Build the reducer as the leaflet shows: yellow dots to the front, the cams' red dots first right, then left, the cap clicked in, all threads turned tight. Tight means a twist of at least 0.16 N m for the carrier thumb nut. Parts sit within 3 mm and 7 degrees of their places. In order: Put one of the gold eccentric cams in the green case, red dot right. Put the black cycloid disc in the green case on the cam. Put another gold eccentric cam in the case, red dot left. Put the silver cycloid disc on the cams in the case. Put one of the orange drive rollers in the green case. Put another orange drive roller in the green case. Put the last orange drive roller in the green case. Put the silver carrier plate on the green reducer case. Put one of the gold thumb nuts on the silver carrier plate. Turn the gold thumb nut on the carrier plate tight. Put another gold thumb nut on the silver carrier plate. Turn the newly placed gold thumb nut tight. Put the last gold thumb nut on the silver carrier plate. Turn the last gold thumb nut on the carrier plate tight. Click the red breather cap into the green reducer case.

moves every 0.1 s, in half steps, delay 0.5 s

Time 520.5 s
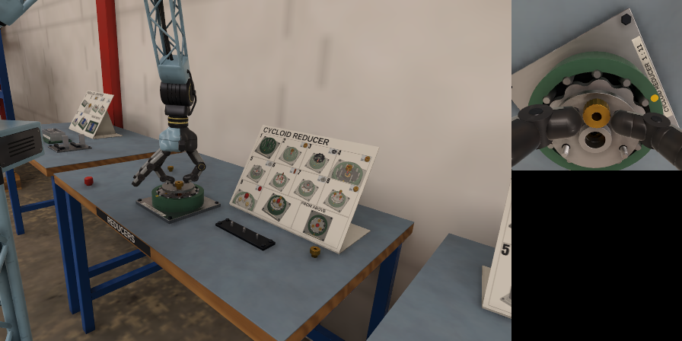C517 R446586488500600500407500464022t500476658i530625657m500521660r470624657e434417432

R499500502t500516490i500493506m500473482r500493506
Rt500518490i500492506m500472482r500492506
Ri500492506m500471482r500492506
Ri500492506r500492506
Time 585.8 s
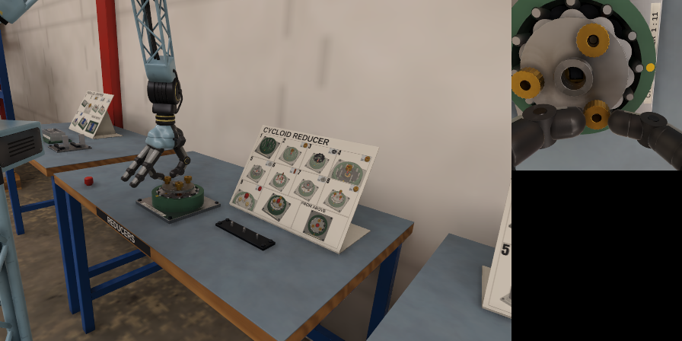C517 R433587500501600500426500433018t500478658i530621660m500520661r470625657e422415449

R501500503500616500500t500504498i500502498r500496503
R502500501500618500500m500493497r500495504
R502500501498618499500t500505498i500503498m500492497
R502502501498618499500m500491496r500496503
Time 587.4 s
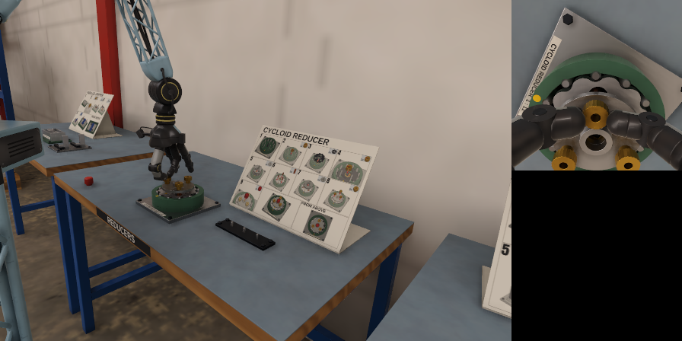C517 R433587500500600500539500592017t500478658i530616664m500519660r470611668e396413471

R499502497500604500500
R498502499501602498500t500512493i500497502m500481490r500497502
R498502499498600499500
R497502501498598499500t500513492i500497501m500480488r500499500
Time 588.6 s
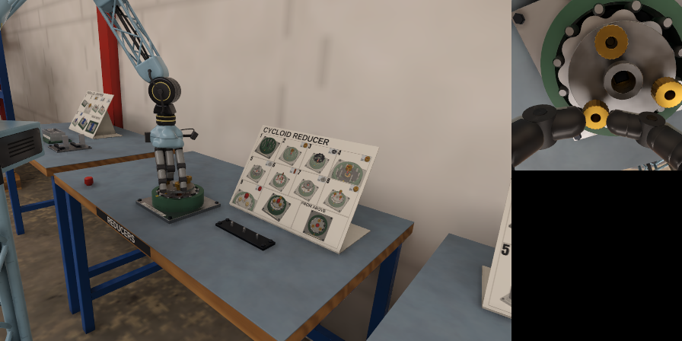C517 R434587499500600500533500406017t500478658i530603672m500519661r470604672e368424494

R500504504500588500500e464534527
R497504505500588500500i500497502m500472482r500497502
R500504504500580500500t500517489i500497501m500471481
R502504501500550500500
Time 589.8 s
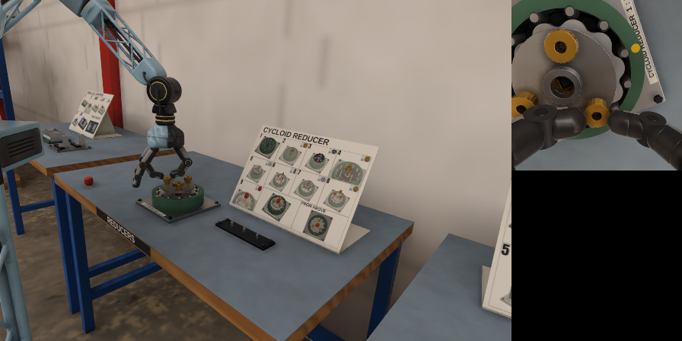C517 R433587500500600500406500466017t500479659i530595676m500519661r470594676e351437506

R502496501t500499500
R498480499498498499500t500497500m500502500
R494466495496492498500t500494500i500506497m500506499r500505497
R478466486488474496500t500492500i500516491m500508499r500516491
R463478477479452496500t500494500i500521487m500506499r500519489e434496493
R451498477474428494500i500519487r500519488
R446516484471410492500i500515489r500515489
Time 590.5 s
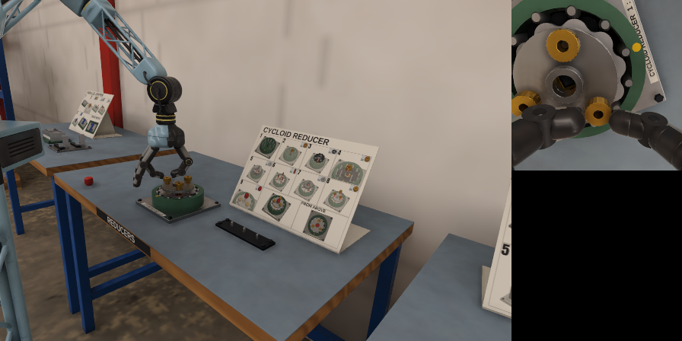C517 R433586500500600500406500466020t500478658i530595676m500521662r470595676e351437505

R445524502473402491500i500510492r500510492
R443528520479398492500r500507494
R438530538486394493500i500503497
R432530555492394494500
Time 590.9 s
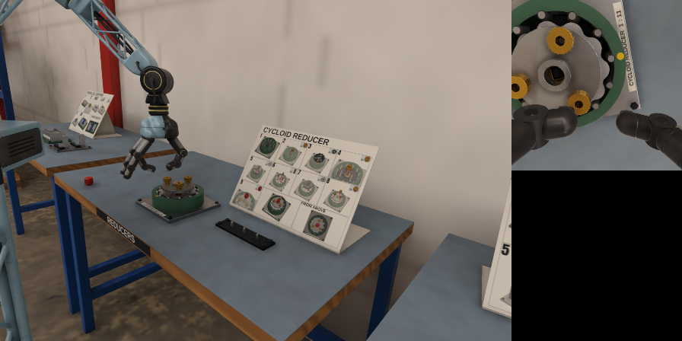C517 R428580496504599491417498444033t500471658i530611667m500528661r470611668e342434502

R425528565498402495500
R419524571504410497500
R416520568505420498500
R414516564509428500500
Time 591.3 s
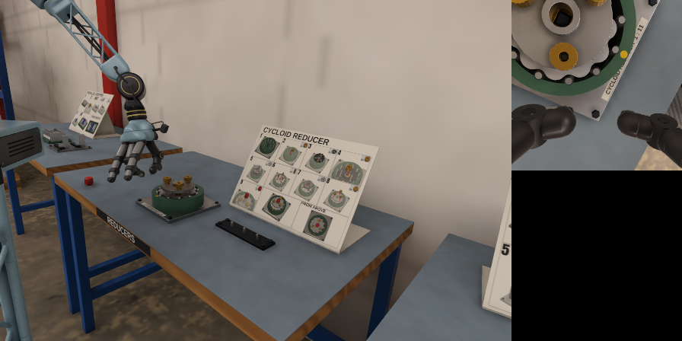C517 R417585498521596483476489404035t500470658i530623658m500528660r470623658e328433499

R408514563510432503500
R404510561512434504500
R395508557513436505500e580484489
R389504551515438505500e568492494
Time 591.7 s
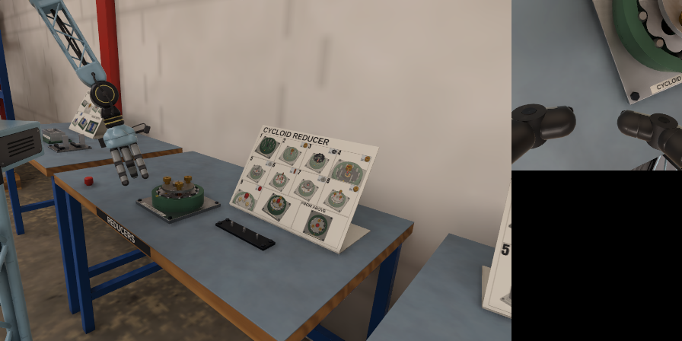C517 R401591512531595501545487412035t500470658i530624657m500528660r470624657e329424492

R390502545516442508500e560498501
R398502538514450507500e554504505
R413504525512460506500e545510509
R438508516510470507500e534514513
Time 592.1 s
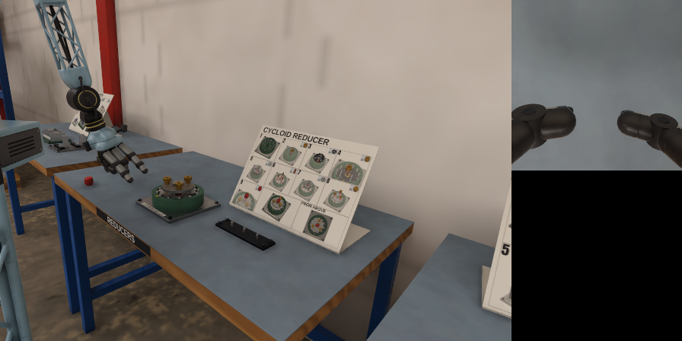C517 R381594525525594521582491444035t500470658i530624657m500528660r470624657e343417488

R462510508506482505500e527512514
Re521508508
R497502501
hold
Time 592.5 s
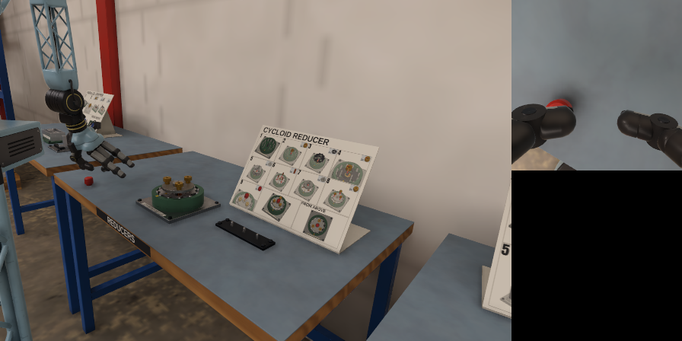C517 R358594535511592538598497480035t500470658i530624657m500528660r470624657e352417488

hold
R496522498501500503500
R495540497t500502500m500498500
R498542499t500505500m500494500
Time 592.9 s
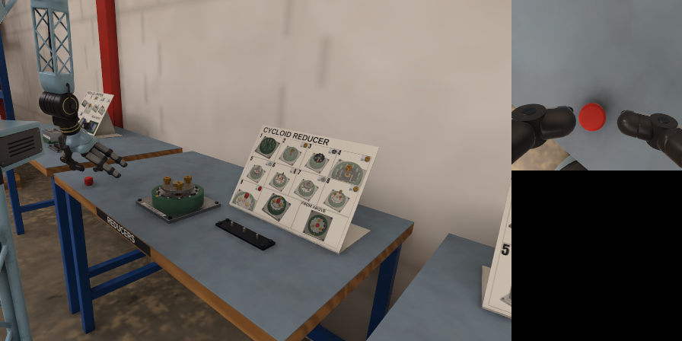C517 R351596536505591542600499491035t500470658i530624657m500528660r470624657e355419490

R498528499
R498512499t500504500m500494500
R500504500t500503500m500494500
Rt500503500m500494500
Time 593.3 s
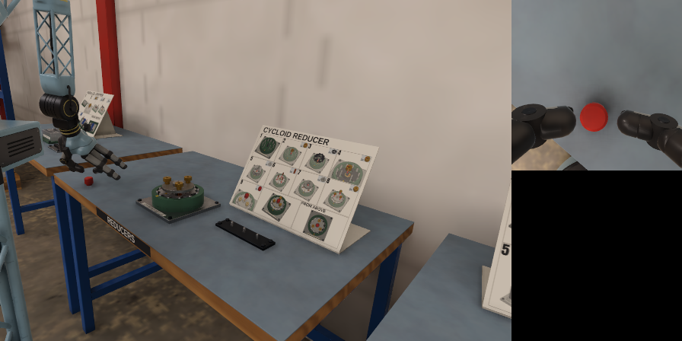C517 R350599536503591542600500491035t500470658i530624657m500528660r470624657e357421492

Rt500500499i500500501m500496498
Rt500501498i500498502m500495497r500497503
Rt500503498i500496504m500493497r500495504
R503498499t500504498i500494505m500495498
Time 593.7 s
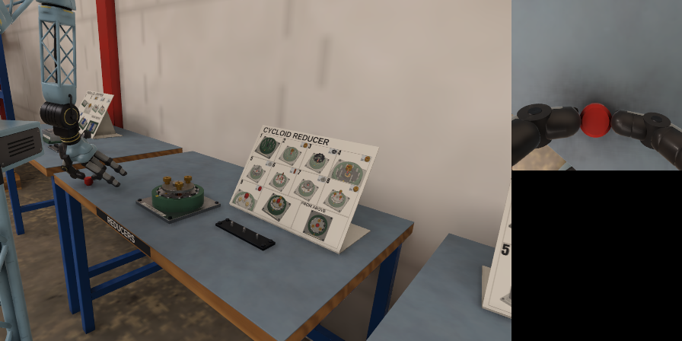C517 R350604536503591542600501491024t500474658i530624657m500522660r470624657e358426497

R513486496500502500500t500505498i500494505m500494498
R528472489500506500500i500495504r500496503
R556458477497512501500t500506498i500494505m500492497r500494505
R581452465497516501500i500493505m500491496r500492505
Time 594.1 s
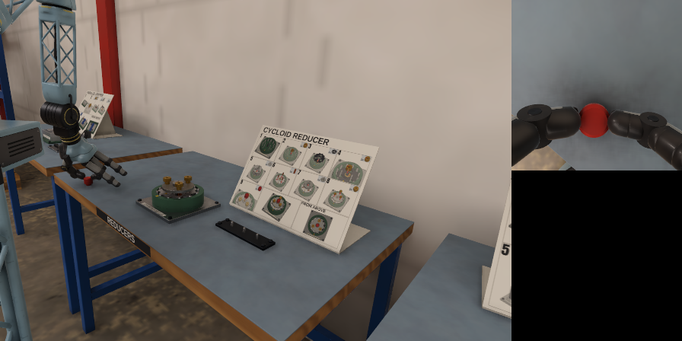C517 R350604536503591542600501491022t500474658i530624658m500519660r470624658e358426497

R599450460497520501500t500507497i500494505r500492506
R603450456497522501500m500489495r500493504
R605452457498522499500t500508496i500496502r500494504
R608454456498522499500i500501499m500488494r500494503e538458434
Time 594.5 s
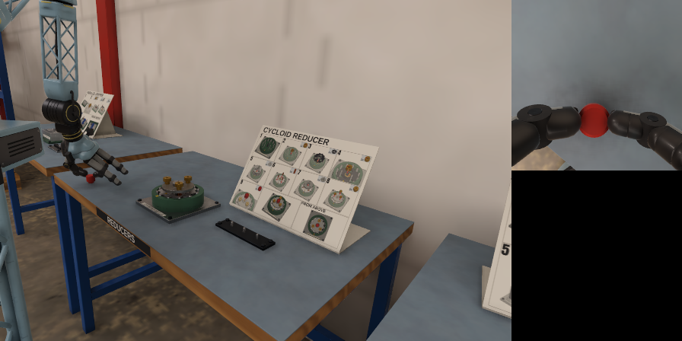C517 R354600534504591542599501488021t500474658i530617663m500519660r470618662e360424495

R608456456498522499500t500509496i500501499m500487494r500495503e535462435
R608458456498522499500i500496502m500486493r500495503e535466435
R608462456498522499500r500494503e532470438
R608464454501522498500t500510495i500493505m500484492r500494503e531474439
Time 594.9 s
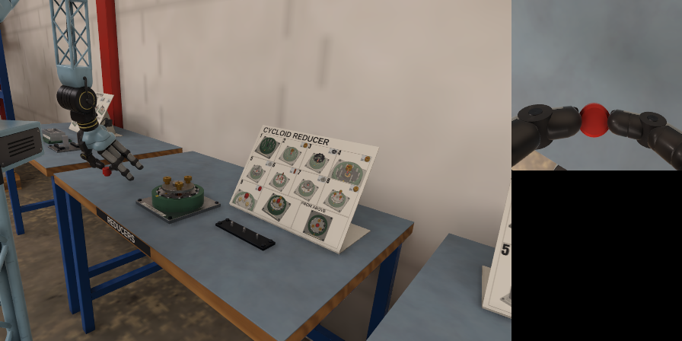C517 R376589526510591539596501473021t500475658i530612668m500519661r470609669e371413482

R610466455501524498500t500509495i500492505m500485492r500494503e531478444
R611470453501524498500
R611478453499522497500i500498501r500497502
R608486454501522498500i500499500r500498501
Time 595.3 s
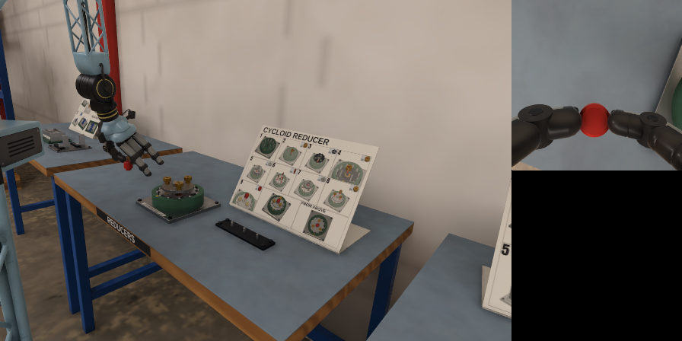C517 R399580516516592536591501458021t500475658i530609669m500520661r470603672e381405467

R594502460501520498500t500510495m500484492
R577520467501516498500i500498501m500485492r500498500
R548534481501512498500i500497501m500484492r500499500
R521538490i500496501m500485492
